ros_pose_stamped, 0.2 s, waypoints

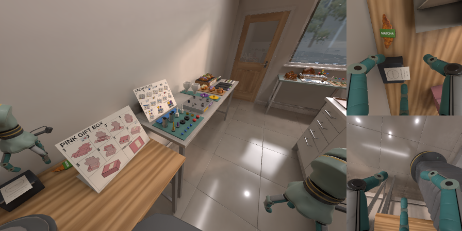R 379 -247 962, 0 0 -100, -87 50 0, 80, tips 0 -48 146, 42 24 146, -42 24 146. L 185 732 987, -1 4 -100, 28 -96 -4, 94, tips 0 55 147, 47 -27 147, -47 -28 147. Base. Camera 106 36 1427, 79 32 -52, 38 -93 0
right_pose: {position: {x: 0.3789, y: -0.2471, z: 0.9618}, orientation: {x: 0.501, y: -0.866, z: -0.001, w: 0.001}}
right_gripper: {position: 0.0802}
right_thumb: {thumb_x: 0.0000, thumb_y: -0.0482, thumb_z: 0.1464}
right_index: {index_x: 0.0419, index_y: 0.0238, index_z: 0.1463}
right_middle: {middle_x: -0.0416, middle_y: 0.0236, middle_z: 0.1462}
left_pose: {position: {x: 0.1853, y: 0.7320, z: 0.9865}, orientation: {x: -0.989, y: -0.144, z: 0.001, w: 0.021}}
left_gripper: {position: 0.0937}
left_thumb: {thumb_x: 0.0000, thumb_y: 0.0550, thumb_z: 0.1469}
left_index: {index_x: 0.0473, index_y: -0.0273, index_z: 0.1471}
left_middle: {middle_x: -0.0475, middle_y: -0.0276, middle_z: 0.1468}
base: {forward: 0.0000, left: 0.0000, turn_left: 0.000}

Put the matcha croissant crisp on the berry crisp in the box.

right_pose: {position: {x: 0.3789, y: -0.2471, z: 0.9619}, orientation: {x: 0.501, y: -0.865, z: -0.001, w: 0.001}}
right_gripper: {position: 0.0804}
right_thumb: {thumb_x: 0.0000, thumb_y: -0.0475, thumb_z: 0.1464}
right_index: {index_x: 0.0421, index_y: 0.0241, index_z: 0.1463}
right_middle: {middle_x: -0.0419, middle_y: 0.0234, middle_z: 0.1462}
left_pose: {position: {x: 0.2305, y: 0.7588, z: 0.9483}, orientation: {x: -0.999, y: -0.040, z: -0.004, w: 0.026}}
left_thumb: {thumb_x: 0.0000, thumb_y: 0.0556, thumb_z: 0.1469}
left_index: {index_x: 0.0475, index_y: -0.0276, index_z: 0.1471}
left_middle: {middle_x: -0.0473, middle_y: -0.0279, middle_z: 0.1467}
